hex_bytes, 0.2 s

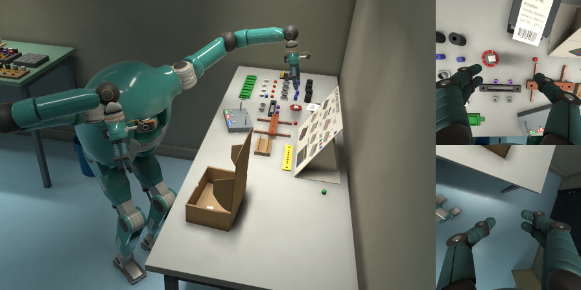R -262 745 1044, 23 93 -28, 9 -31 -95, 44, tips 0 -31 145, 12 30 147, -12 30 147. L 404 768 1821, 22 97 -9, -21 -4 -98, 89, tips 0 54 146, 12 -53 147, -12 -53 147. Base. Camera 943, 2 53 85, 100 -3 0

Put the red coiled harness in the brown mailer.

800800800800800800A8280080080080080080080080080089061C8C78327AF770498800800800800800800800800800800800800
